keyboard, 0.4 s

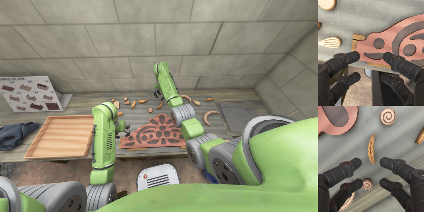R 15 651 531, 0 100 0, -82 0 58, 26, tips 18 -21 147, 18 21 146, -18 21 146, -18 -21 146. L -227 637 227, 0 100 0, 98 0 21, 33, tips 18 25 147, 18 -24 146, -18 -24 146, -18 24 146. Base. Camera 807, 0 83 56, 100 0 0

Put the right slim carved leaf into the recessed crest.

R> f39 L> f40
